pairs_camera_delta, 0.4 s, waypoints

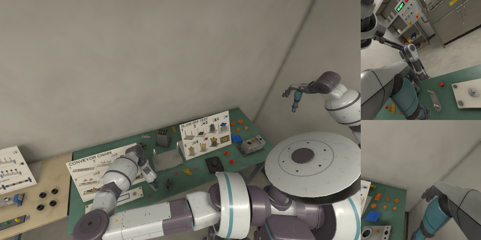R 689 -114 1038, -1 68 73, 6 -73 68, 119, tips 21 -14 152, 30 130 154, 6 130 155. L -185 403 1085, 9 61 79, -70 -53 49, 47, tips 21 -12 153, 22 -104 155, 8 -55 93. Base. Camera 2012, 1 -68 -73

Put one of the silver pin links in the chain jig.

R: position x=+0 y=+0 z=+0 | L: position x=-6 y=+44 z=+42 rotation rx=+0.3 ry=-0.1 rz=+0.3 grip=+1 thumb thumb_x=+0 thumb_y=+0 thumb_z=+0 index index_x=+0 index_y=+0 index_z=+0 middle middle_x=+1 middle_y=+0 middle_z=+0 | base forward=+0 left=+0 turn_left=+0.0
